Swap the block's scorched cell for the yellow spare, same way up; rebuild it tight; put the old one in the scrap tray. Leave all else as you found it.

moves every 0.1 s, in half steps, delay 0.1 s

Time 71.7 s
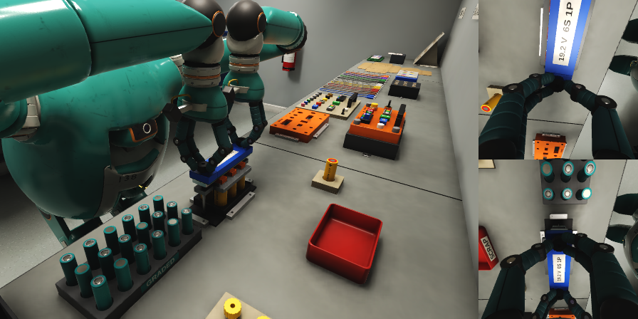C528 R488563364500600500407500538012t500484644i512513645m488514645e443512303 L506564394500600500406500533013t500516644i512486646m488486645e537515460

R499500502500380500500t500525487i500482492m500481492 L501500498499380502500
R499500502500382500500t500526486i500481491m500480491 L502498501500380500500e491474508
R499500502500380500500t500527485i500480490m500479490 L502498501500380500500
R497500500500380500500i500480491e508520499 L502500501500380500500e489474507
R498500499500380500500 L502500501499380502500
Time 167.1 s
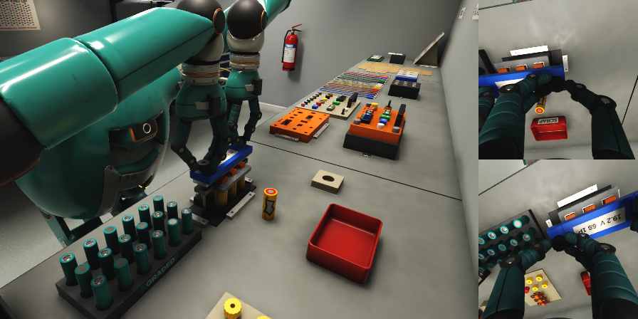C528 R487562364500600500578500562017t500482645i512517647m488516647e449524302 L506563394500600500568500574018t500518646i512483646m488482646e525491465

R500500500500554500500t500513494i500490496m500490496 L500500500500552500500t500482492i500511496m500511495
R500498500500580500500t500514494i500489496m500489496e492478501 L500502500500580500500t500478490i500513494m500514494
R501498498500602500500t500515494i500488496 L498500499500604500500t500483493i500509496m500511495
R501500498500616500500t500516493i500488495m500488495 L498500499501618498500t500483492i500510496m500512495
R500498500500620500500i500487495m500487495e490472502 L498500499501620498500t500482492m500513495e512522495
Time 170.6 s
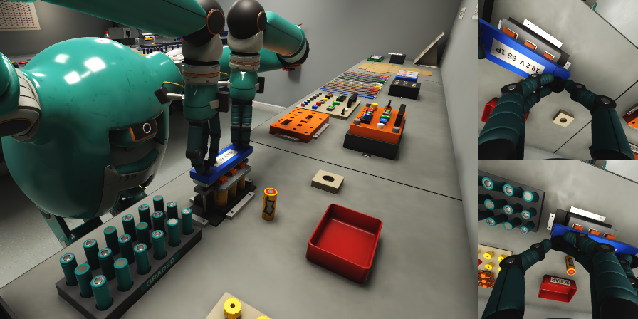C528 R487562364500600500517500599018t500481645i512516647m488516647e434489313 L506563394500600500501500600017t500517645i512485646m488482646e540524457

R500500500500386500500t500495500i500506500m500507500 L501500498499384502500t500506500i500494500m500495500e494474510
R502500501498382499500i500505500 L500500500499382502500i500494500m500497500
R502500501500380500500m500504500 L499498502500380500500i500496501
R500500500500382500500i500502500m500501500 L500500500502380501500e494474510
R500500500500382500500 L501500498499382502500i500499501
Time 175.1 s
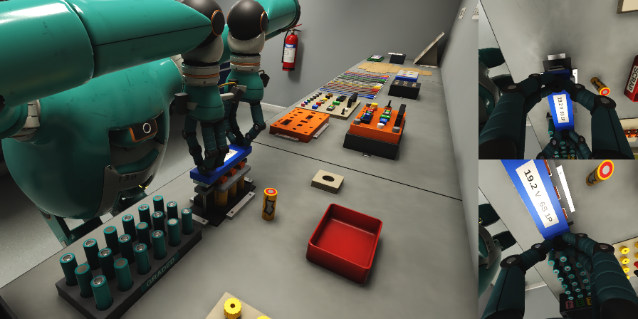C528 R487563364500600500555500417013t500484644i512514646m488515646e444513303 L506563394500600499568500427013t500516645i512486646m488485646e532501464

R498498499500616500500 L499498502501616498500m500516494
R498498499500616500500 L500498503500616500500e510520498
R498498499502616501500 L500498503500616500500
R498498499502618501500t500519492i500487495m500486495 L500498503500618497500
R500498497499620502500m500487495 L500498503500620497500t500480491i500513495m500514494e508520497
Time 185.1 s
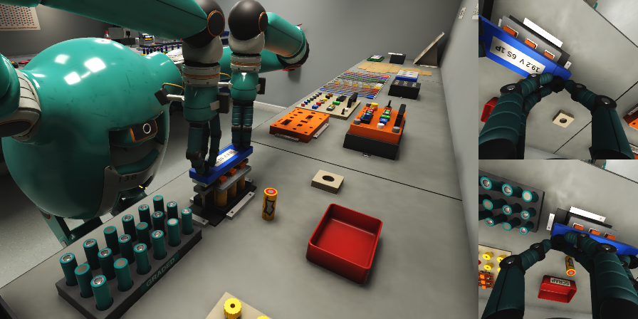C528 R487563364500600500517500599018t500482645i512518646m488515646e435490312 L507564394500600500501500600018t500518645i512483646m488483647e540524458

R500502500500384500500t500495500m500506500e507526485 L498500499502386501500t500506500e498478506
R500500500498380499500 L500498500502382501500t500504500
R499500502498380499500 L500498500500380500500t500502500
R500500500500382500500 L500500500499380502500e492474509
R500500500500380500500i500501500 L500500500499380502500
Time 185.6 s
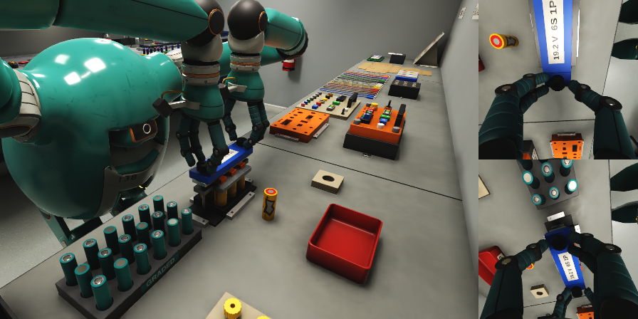C528 R487562364500600500424500565029t500476645i512522646m488522646e438497308 L506563394500600500415500552029t500524645i512478646m488477647e538518459

R500500500500380500500e509524489 L500500500500380500500
R500502500500380500500 L500500500500380500500
R500500500500382500500 L501498498500382500500e490474505
R500500503500382500500 L501500498500382500500
R499500502501382498500e508522494 L500500500500382500500
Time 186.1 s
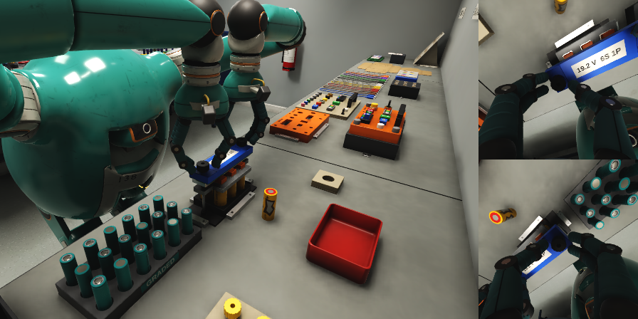C528 R487563364500600500409500460030t500476645i512523646m488523646e440504305 L506563394500600500416500446029t500524645i512478646m488477647e536512461

R500500500501380498500 L500500500499380502500
R500500500498382499500 L500500500499380502500e489476507
R500500500498382499500 L500500500500380500500
R497500500500382500500 L502500501500382500500e488474505
R498502499500380500500 L502500501500380500500
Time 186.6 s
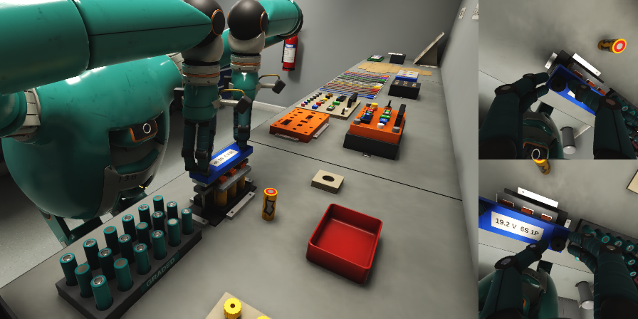C528 R487562364500600500495500400030t500476645i512523646m488523646e443511304 L506563394500600500512500401029t500524645i512478646m488477647e534506463

R500502500500380500500e507520495 L500500500500380500500
R500500500500380500500 L500500500499382502500
R500500500500382500500 L500500500499382502500e485474505
R500500500500382500500 L502500501500380500500
R500500500501380498500 L500500500500380500500
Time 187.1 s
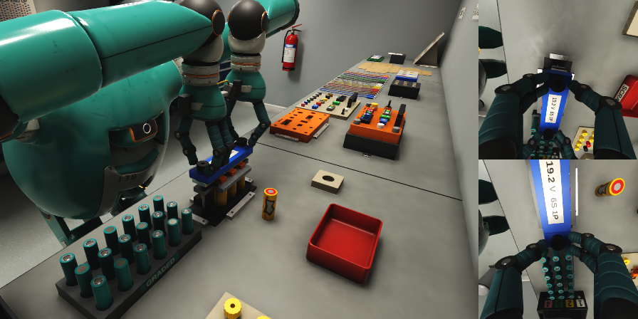C528 R487563364500600500588500453030t500476645i512523646m488523646e446518303 L507564394500600500595500467029t500524645i512478646m488477647e530499464

R498500499501382498500e507522498 L500500500499382502500e485474503
R500502497498386499500 L500500500499386502500
R500502500498406499500 L500500500500408500500
R500502500500432500500 L500502500500434500500
R500500500500466500500 L502500501500464500500
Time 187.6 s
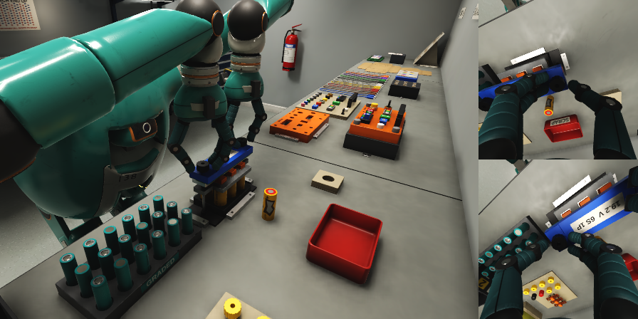C528 R487563364500600500585500552030t500476645i512523646m488523646e448525302 L507564394500600500576500565029t500524645i512478646m488477647e526493465

hold
hold
R500500500500500500500
hold
Rt500504500i500497500m500497500 Lt500497500i500503500m500504500
Rt500510500i500489500m500490500 Lt500490500i500510500m500505500
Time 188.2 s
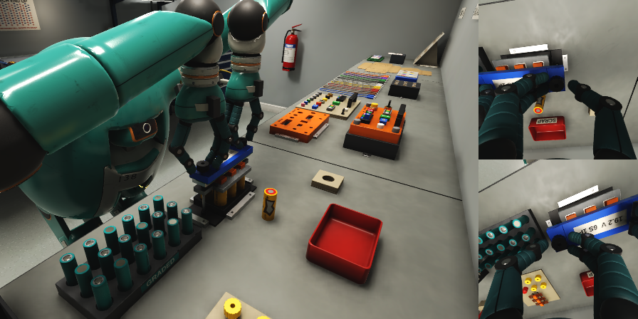C528 R487563364500600500576500565030t500476645i512523646m488523646e449526302 L507564394500600500565500576029t500524645i512478646m488477647e526492465

R500500500500502500500t500508498i500495499m500495499 L500500500500502500500m500505500
Rt500502500i500498500m500499500 Lt500496500i500504500m500505500
R500500500500504500500t500499500m500497501 L500500500500504500500t500501500i500499500m500505500
R502500501500508500500m500497501 L500500500500510500500t500499500i500501500m500501500
R502500501500518500500 L500500500500518500500t500486495i500511497m500508497
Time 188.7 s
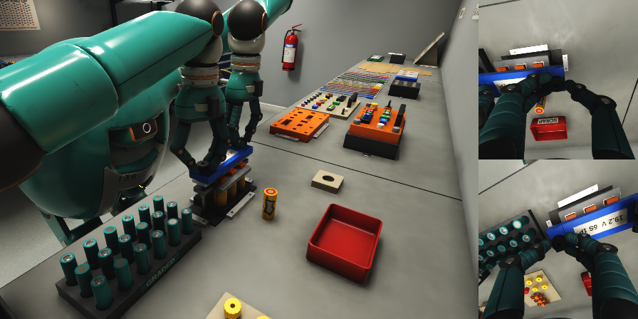C528 R487563364500600500578500563019t500481645i512518646m488517646e449526302 L507564394500600500567500574018t500518646i512482647m488483647e526492465

R500500500500538500500t500508497i500495498m500495498e494486500 L500500500500536500500t500476489i500519492m500515493e501504498
R500498500500560500500t500518493i500487496m500488495 L500500500500560500500t500479490i500517493m500514494
R500498500500588500500t500517493i500488496m500490495 L500500500500588500500t500479490i500517493m500515494
R502498501502608501500t500517493i500488496m500488495e492478501 L498500499500608500500t500479489m500516493
R500498503502616501500t500520490i500486494m500487494 L498500499501616498500t500476487i500518492m500518492
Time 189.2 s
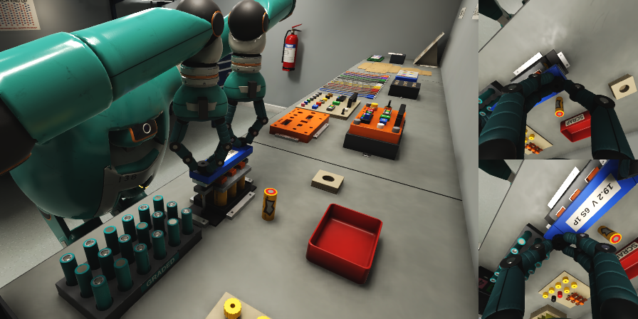C528 R487563364500600500599500511014t500483645i512516646m488513645e448523302 L507564394500600500596500527013t500515645i512485646m488484646e528495465

R502498501500618500500t500523488i500484493m500485493e490472502 L498500499501618498500t500474486i500520491m500519491e512520495
R502498501500618500500t500526486i500481492m500483492 L498500499500620500500t500473485m500520491
R502498501500618500500t500528485i500479491m500481491e487470502 L498498499500618500500i500521491
R502498501500620500500t500528484i500478490m500480491 L497498500501620498500t500476487i500519492m500518492
R500498500500620500500t500529484 L497498500501620498500t500473485i500520491m500520491e510518495
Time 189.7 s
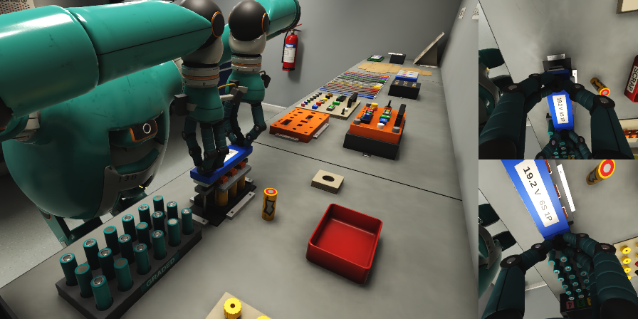C528 R487563364500600500554500416012t500484644i512515645m488512645e445516303 L507564394500600500567500426012t500515645i512486646m488485646e532502464

R501498498500618500500 L499498502500618500500
R501498498500618500500e492476506 L500498503500618500500
R501498498500618503500 L500500503500618500500
R500498497500620503500e489472507 L500500503500618497500e508520497
R500498497500618500500 L502498504500618497500
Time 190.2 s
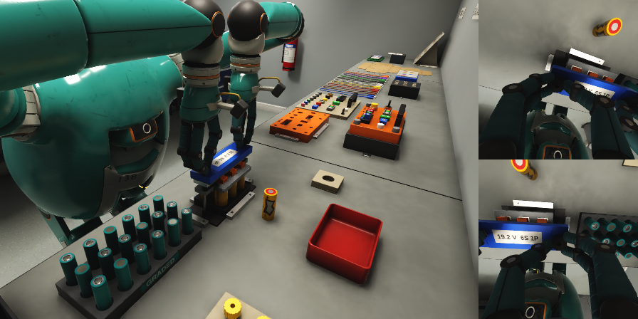C528 R488563365500600500449500414012t500484644i512515645m488511645e443509304 L506564393499600500463499407012t500515645i512486646m488485646e535508462

R498498496500618500500 L502498504501618498500
R500498494499620502500e486472507 L502500504501618498500e508520497
R500498494499620502500 L502498504501618498500
R497498495499618502500e485470508 L502498504501618498500
R497498495502618501500 L503500503501618498500
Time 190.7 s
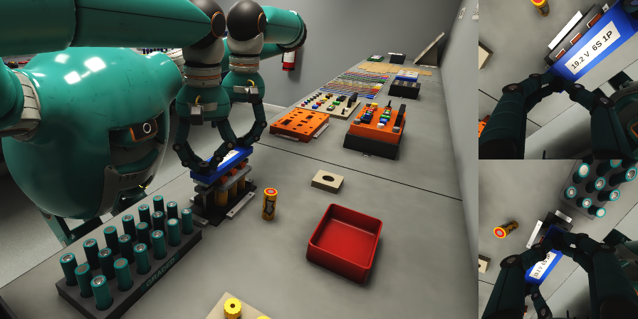C528 R488563365500600500400500508012t500484644i512515645m488511645e440502306 L506564394500600500400500491012t500515645i512486646m488485646e537514460

R497498495502618501500 L503498503501618498500e507520498
R497498495499618502500 L503498503500618500500
R497498497499620502500e486468517 L503498503500620500500
R497498497499616502500i500477489 L504498501500616497500e505520497
R497498497500598500500 L503498500500598497500
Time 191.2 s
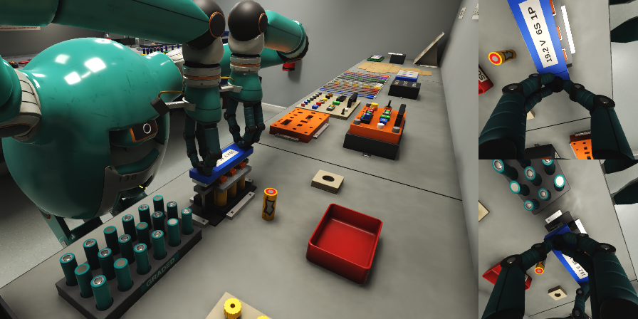C528 R488563364500600500462500593012t500485644i512515645m488512645e437495310 L506564394500600500448500585012t500515645i512486646m488485646e539521459

R496498499500574500500 L501498498500574500500
R497498500502552501500 L501498498500552500500
R497498500500534503500 L501498498500534500500
R497498500499516502500 L501498498500516500500
L500498497498506499500
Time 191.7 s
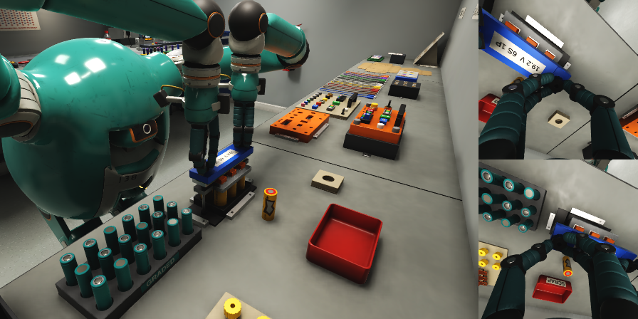C528 R488563364500600500515500599012t500485644i512515645m488512645e435491312 L507564394499600500499500600012t500515645i512486646m488485646e540525458

hold
R497498500500500500500
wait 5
L500500500500500500500
hold
hold
hold
L500500500
hold
hold
hold
Rt500521490i500483493m500487495 L500498500500500500500t500481491i500515494m500514495
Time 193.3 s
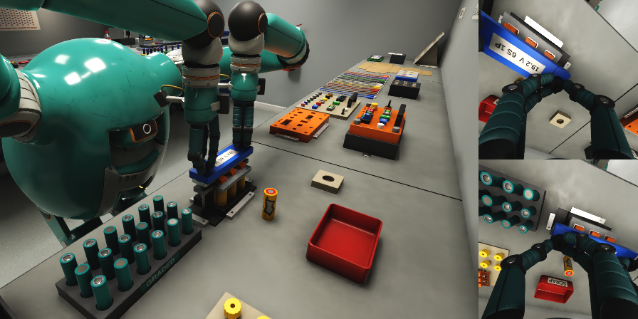C528 R487563364500600500516500599012t500485644i512515645m488512645e435491312 L506564394500600500500500600013t500515645i512485646m488485646e540525458

Rt500506498i500495499m500496499 L500498497t500494498i500504499m500504499
Rt500499500i500501500m500501500 Lt500501500i500499500m500499500
R500496500t500498500i500502500m500502500 L501496498t500502500i500498500m500498500
R500486500t500497499i500503499m500503499 L500488500t500502500i500497500m500497500
R498472499t500496500i500504500m500504500 L500478497t500503500i500496500m500496500
R497448497500498500500t500486500i500514500m500516500e490500494 L502468494500494500500t500509500i500491500m500491500e493470496
R491434495500492500500t500479501i500521501m500523501e488504490 L507464485500482500500t500508500m500493500e487456497
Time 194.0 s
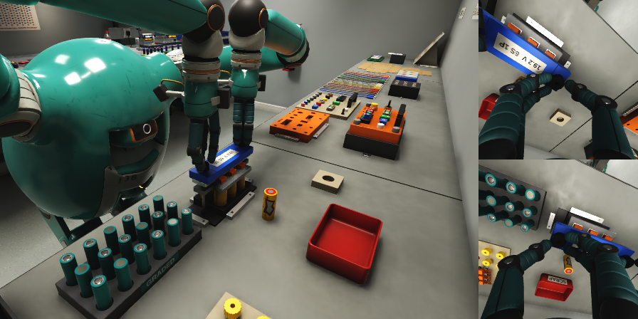C528 R487560364500600500516500599020t500480644i512519646m488516646e434490312 L507561394500600500500500600020t500519645i512482647m488482646e540524457

R479442485500478500500t500473501i500527501m500528501e483514477 L516474466500458500500i500495500e489464482
R464460474500462500500t500475500i500526500m500527500e470520467 L527490447500434500500i500498500e489480464
R444482460500440500500t500483500 L536500431500416500500e488486453
R428494449500424500500 L538502422500406500500e485486447
R422498447500418500500 L534500426500410500500
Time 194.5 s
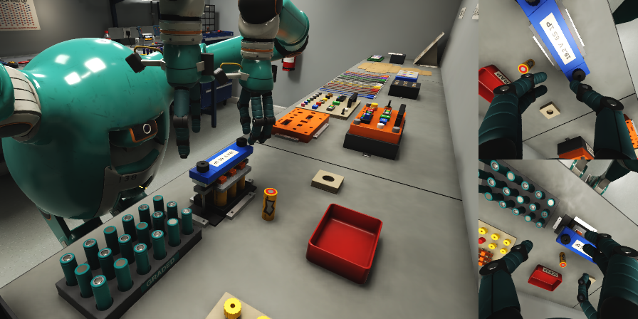C528 R479547358500600500487500599085t500448646i512551647m488550647e426494305 L512556383500600500454500589035t500527645i512475647m488475646e536516451

R425498449499420502500i500501500 L532504435500418500500
R445498463499438502500 L526514448498436499500
R467500477499462502500 L520530462498452499500
R485500490500482500500 L515552476498470499500
L508568488498484499500
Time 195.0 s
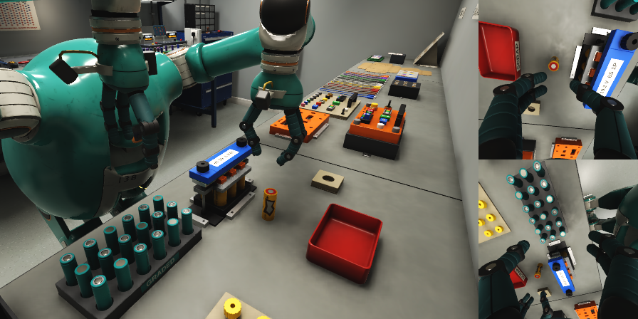C528 R463547347500600500432500574092t500445646i512554646m488554646e410502296 L520559367500600500408500540035t500527645i512474647m488475646e533515438

L502562494
L501544498500498500500
L500522500
hold
hold
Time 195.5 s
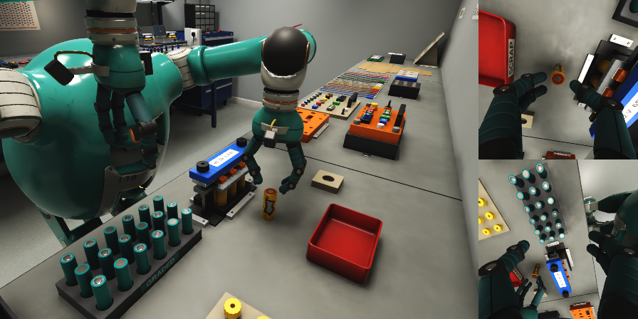C528 R462547347500600500430500572092t500445646i512554646m488554646e409502295 L521573365500600500405500533035t500527645i512474647m488475646e535522437

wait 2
L500502500
L500506500
L499510502
L499512502
L500512500
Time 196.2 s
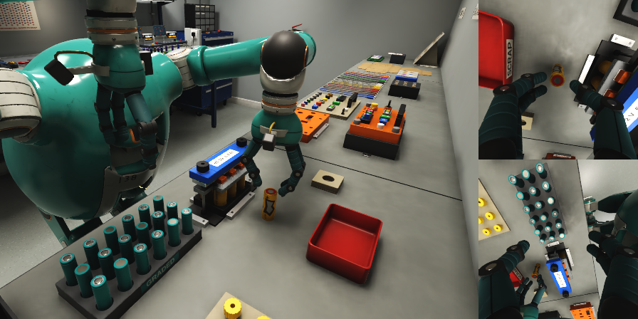C528 R462547347500600500430500572092t500445646i512554646m488554646e409502295 L521574365500600500406500533035t500527645i512474647m488475646e535523438

L500512500
L500512500
L500512500
L500510500
L500510500e499496504
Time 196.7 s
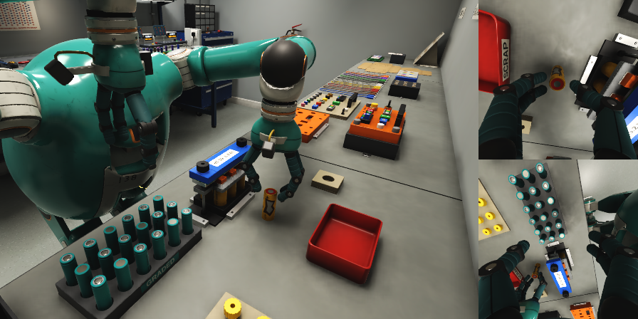C528 R462547347500600500430500572092t500445646i512554646m488554646e409502295 L521578365500600500406500533035t500527645i512474647m488475646e535524438

L500508500e500496503
hold
L500502500
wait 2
Lt500495500i500505500m500505500
hold
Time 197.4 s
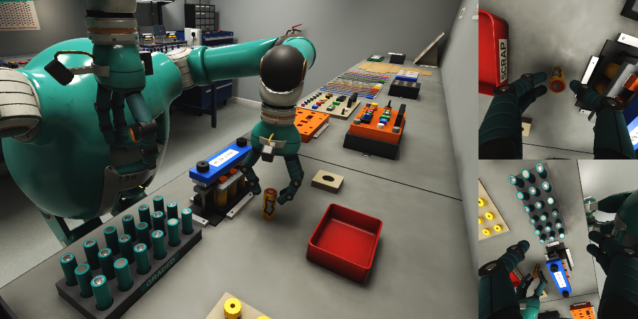C528 R462547347500600500430500572092t500445646i512554646m488554646e409502295 L521579365500600500406500533035t500527645i512474647m488475646e535524438

Lt500495500i500505500
Lt500495500i500506500m500505500
Lt500495500i500505500m500504500
Lt500495500i500506500m500504500
Lt500499500i500501500m500505500
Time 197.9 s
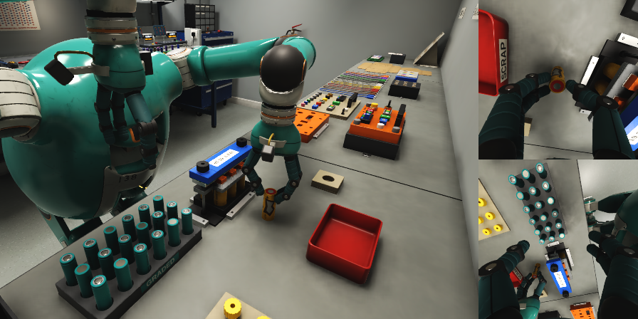C528 R462547347500600500430500572092t500445646i512554646m488554646e409502295 L521579365500600500406500533021t500520646i512481647m488481646e535524438

Lt500499499i500502499m500501500
Lt500494498i500505498m500504499
Lt500488496i500509497m500506498
Lt500489497i500508498
hold
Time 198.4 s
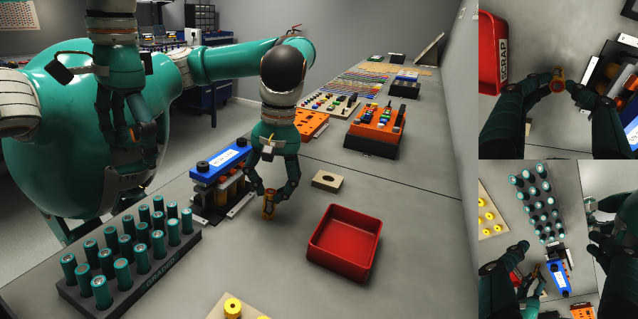C528 R462547347500600500430500572092t500445646i512554646m488554646e409502295 L521579365500600500406500533018t500518645i512483647m488483647e535524438

Li500509497m500507497
Lt500491496
L500498500t500490496
L500486500
L500468500
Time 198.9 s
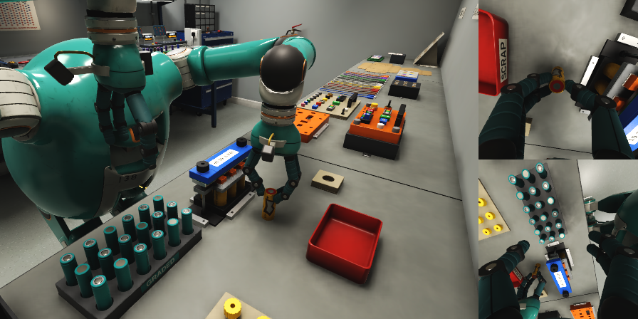C528 R462547347500600500430500572092t500445646i512554646m488554646e409502295 L521579365500600500406500533017t500517645i512483647m488483646e535524438

L500442500i500509497m500507498
L501420498t500489496i500510497m500508498
L508418497500496500500t500488495i500511496m500509497
L518432492500492500500t500487495
L534458482500486500500
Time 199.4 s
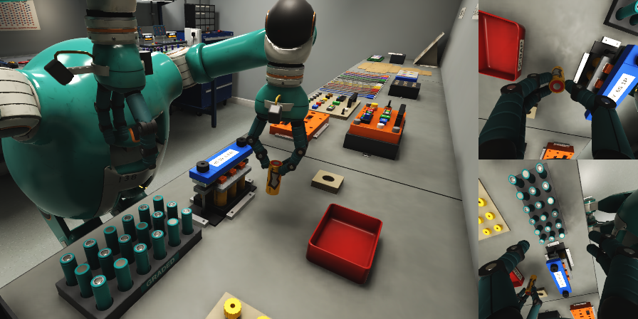C528 R462547347500600500430500572092t500445646i512554646m488554646e409502295 L522561365500600500405500531017t500517645i512483647m488483646e533517437

L553476472500478500500
L576490460500468500500
L588498452500464500500
L584506454501468498500
L572510462500478497500
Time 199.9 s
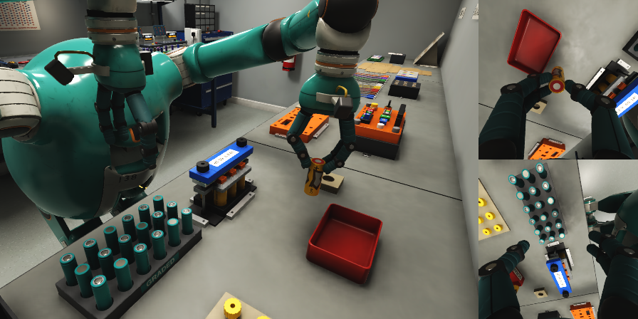C528 R462547347500600500430500572092t500445646i512554646m488554646e409502295 L540556355499600500400499506017t500517645i512483647m488483646e528515427

L564510468500484497500
L548510475
L530510483500496497500
L515506492
R500500500
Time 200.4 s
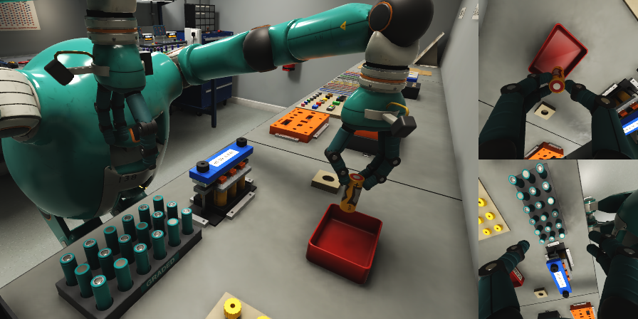C528 R462547347500600500430500572092t500445646i512554646m488554646e409502295 L553559348500600500400500495017t500517645i512483647m488483646e516519410

hold
hold
hold
L500512500
L500530500
L500550500
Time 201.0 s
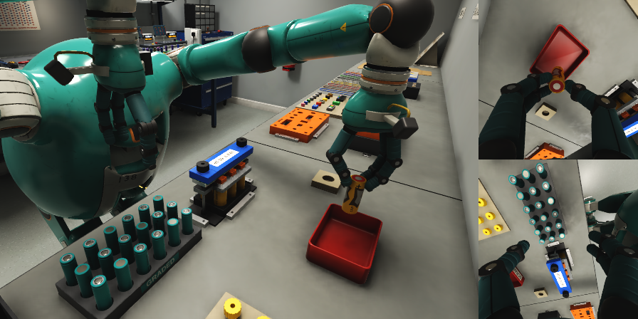C528 R462547346500600500430500572092t500445646i512554646m488554646e409502295 L553560348500600500400500495017t500517645i512483647m488483646e516519410

L500564500
L500564500499500502500
L500554500
L500536500
L500520500
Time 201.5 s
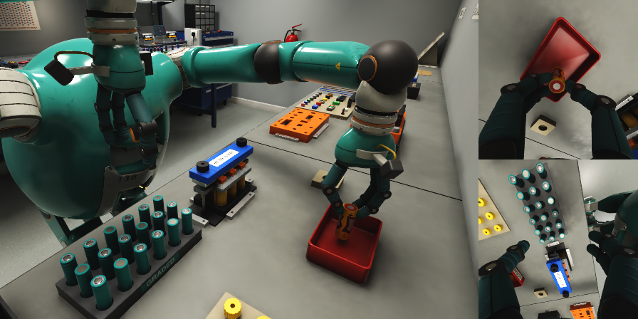C528 R462547347500600500430500572092t500445646i512554646m488554646e409502295 L554576348500600500400500495017t500517645i512483647m488483646e523527415

L500508500
hold
hold
L500502500t500494498i500506498m500505498
Lt500499500i500500501m500500501
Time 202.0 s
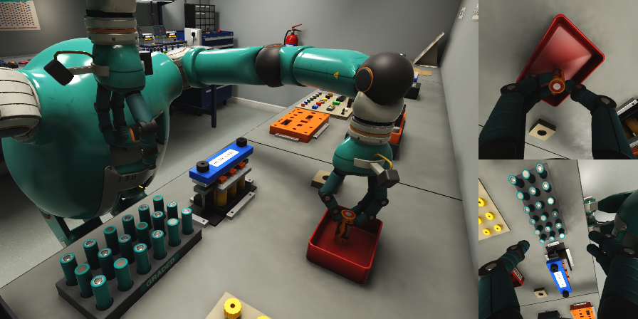C528 R462547347500600500430500572092t500445646i512554646m488554646e409502295 L554578348500600500400500495017t500517645i512483647m488483646e524528416

Lt500501500i500498500m500498500
Lt500503500i500497500m500497500
Lt500504499i500496499m500496499
Lt500508500i500492500m500492500
L500496500t500509500i500492500m500492500
L500492500
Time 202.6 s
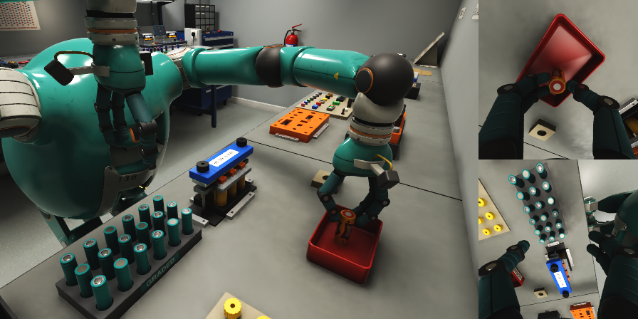C528 R462547347500600500430500572092t500445646i512554646m488554646e409502295 L554578348500600500400500495027t500522645i512478647m488479646e524528416

L500482500t500503500
L499470502t500501500
L497450503
L496432505
L491428516
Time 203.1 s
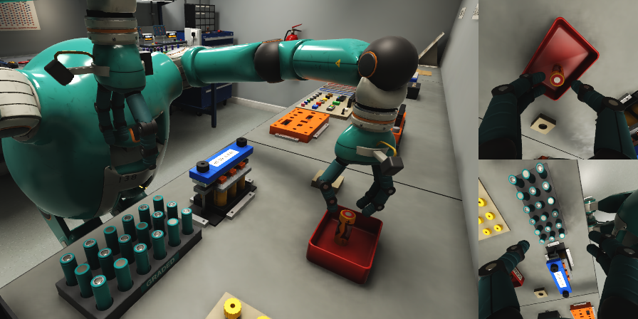C528 R462547347500600500430500572092t500445646i512554646m488554646e409502295 L553571348500600500400500495039t500529645i512472647m488473646e523525415

L484436531
L480446548
L471456562
L465466575e539470593
L460470584
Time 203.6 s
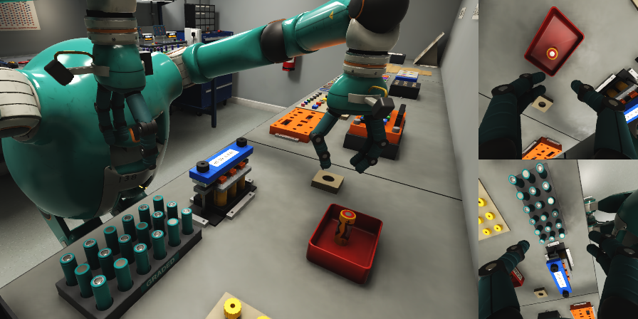C528 R462547347500600500430500572092t500445646i512554646m488554646e409502295 L548555358500600500400500495039t500529646i512472647m488473646e528515428

L459470586
L460470581
L470478563
L480486538
L490494518
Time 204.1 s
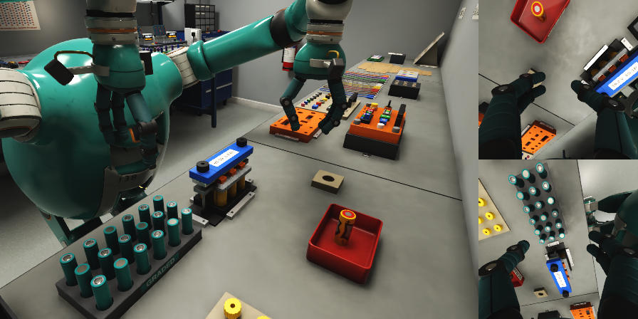C528 R462547347500600500430500572092t500445646i512554646m488554646e409502295 L538547379501600499400501495039t500529645i512472647m488473646e534510451

hold
hold
hold
hold
hold
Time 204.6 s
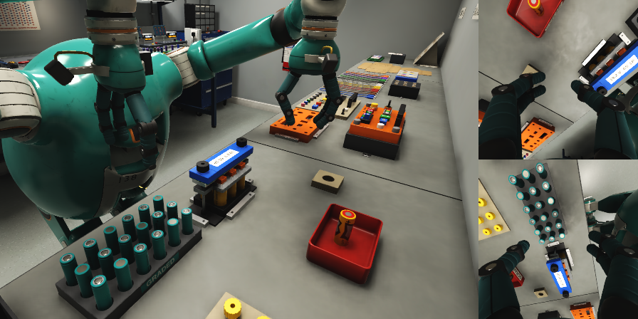C528 R462547347500600500430500572092t500445646i512554646m488554646e409502295 L537547382500600500400500495039t500529645i512472647m488473646e535510453

hold
hold
hold
hold
hold
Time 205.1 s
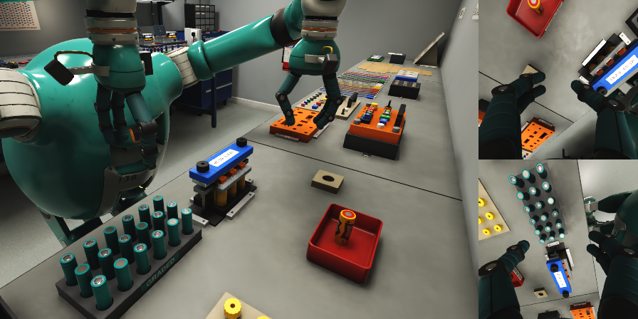C528 R462547347500600500430500572092t500445646i512554646m488554646e409502295 L537547382500600500400500495039t500529645i512472647m488473646e535510453

hold
hold
hold
hold
hold
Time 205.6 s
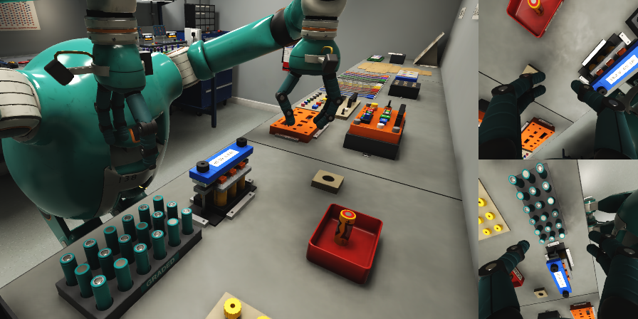C528 R462547347500600500430500572092t500445646i512554646m488554646e409502295 L537547382500600500400500495039t500529645i512472647m488473646e535510453

done
